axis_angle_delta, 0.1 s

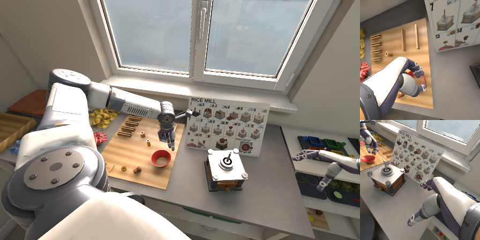R 632 -101 223, -34 26 -90, 61 79 0, 96, tips 15 -12 123, 21 106 124, 4 106 125, -13 107 122, -28 104 102. L 427 400 124, -25 -43 -87, -44 -75 50, 24, tips 15 -28 124, 23 -67 125, 6 -67 125, -10 -40 66, -21 -39 59. Base. Camera 110 56 753, 53 49 -69, 68 -74 0

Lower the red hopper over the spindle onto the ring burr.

right position: 0.0 0.0 0.0; thumb: 0.0 0.0 0.0; index: 0.0 0.0 0.0; ring: 0.0 0.0 0.0; little: 0.0 0.0 0.0
left position: -2.1 4.9 -2.5; rotation: -0.83 0.56 -0.05 6.2; gripper: 2.6; thumb: 0.0 0.1 0.0; index: 0.0 -0.1 0.0; middle: 0.0 -0.1 0.0; ring: 0.0 0.0 0.0; little: 0.0 0.0 0.0
base: 0.0 0.0 0.0
